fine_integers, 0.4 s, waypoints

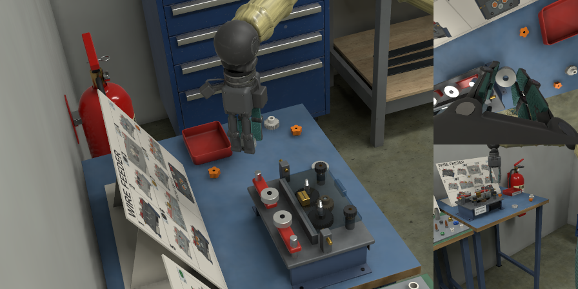R 820 -353 154, 0 0 -100, -82 -57 0, 36. Camera 1401 611 1009, -37 -70 -61, -84 54 -11
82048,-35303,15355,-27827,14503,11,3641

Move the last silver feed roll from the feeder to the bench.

82178,-38522,5129,-28819,12455,-42,2356
